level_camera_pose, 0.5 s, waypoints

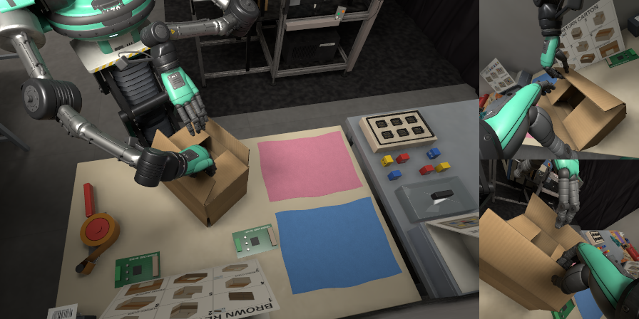R -118 658 354, 2 100 2, 62 -3 78, 6, tips 15 35 124, 21 58 125, 4 55 125, -13 55 122, -28 60 111. L -163 606 507, 1 100 1, -54 0 84, 96, tips 15 27 114, 21 -121 115, 4 -121 116, -12 -122 112, -28 -116 93. Base. Camera 1711, 0 86 51, 100 0 0
R471665339502600502562497578006t500500500i500500500m500500500r500500500l500500500 L459651377501600501446500584096t500500500i500500500m500500500r500500500l500500500 B500500500

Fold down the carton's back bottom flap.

R472667341506600507564491576030t500487500i500512500m500516500r500517500l501514498 L459651381501600501470499595096t500502499i500498498m500497498r500499499l499497497
